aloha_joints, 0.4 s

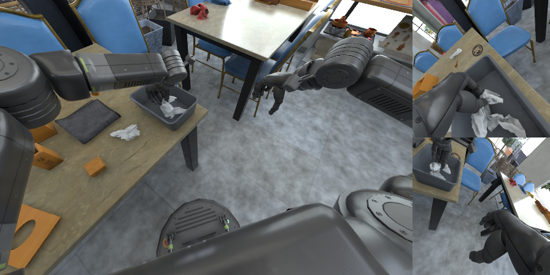R joints 67 88 -48 130 77 -67 33, 418 -329 151, 0 0 -100, 98 21 0, 68, tips 15 5 125, 21 88 126, 4 88 126, -12 89 122, -28 89 109. L joints 107 2 -112 71 69 -84 110, 612 10 63, 0 0 -100, -80 -60 0, 0, tips 16 -40 125, 22 -53 126, 3 -47 125, -12 -47 122, -28 -49 109. Torso joints 190. Base. Camera 139 -24 497, 48 -17 -86, -27 -96 4
[1.868, 0.036, -1.948, 1.243, 1.208, -1.461, 1.920, 0.00, 0.016, -0.040, 0.125, 0.022, -0.053, 0.126, 0.003, -0.047, 0.125, -0.012, -0.047, 0.122, -0.028, -0.049, 0.109, 1.168, 1.534, -0.836, 2.273, 1.336, -1.166, 0.578, 0.71, 0.015, 0.005, 0.125, 0.021, 0.088, 0.126, 0.004, 0.088, 0.126, -0.012, 0.089, 0.122, -0.028, 0.089, 0.109, 0.190, 0.000, 0.000, 0.000]

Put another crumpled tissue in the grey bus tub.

[1.871, 0.036, -1.945, 1.242, 1.210, -1.463, 1.917, 0.12, 0.015, -0.023, 0.126, 0.021, -0.073, 0.127, 0.003, -0.071, 0.128, -0.014, -0.074, 0.125, -0.031, -0.076, 0.112, 1.167, 1.535, -0.836, 2.273, 1.335, -1.164, 0.579, 0.71, 0.015, 0.005, 0.124, 0.021, 0.088, 0.125, 0.004, 0.088, 0.126, -0.012, 0.089, 0.122, -0.028, 0.091, 0.109, 0.190, 0.000, 0.000, 0.000]
